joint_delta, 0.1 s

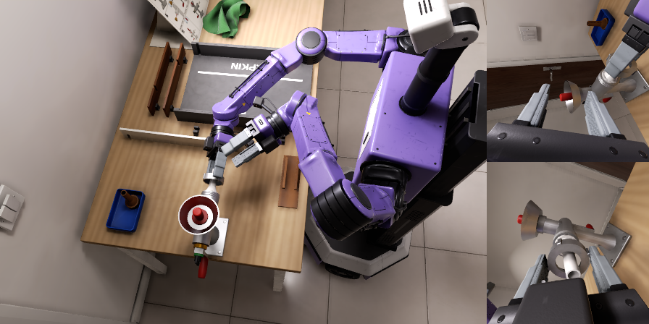R joints 90 -5 72 55 36 -49 -32, 514 273 139, -17 98 -4, 44 4 -90, 64. L joints 160 33 47 134 -60 -129 -112, 451 254 279, 66 70 -28, -33 -7 -94, 55. Torso joints 620. Base. Camera 237 639 1156, 19 -39 -90, -95 -32 -6

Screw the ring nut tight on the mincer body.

R477447512437506489497473 B500500500
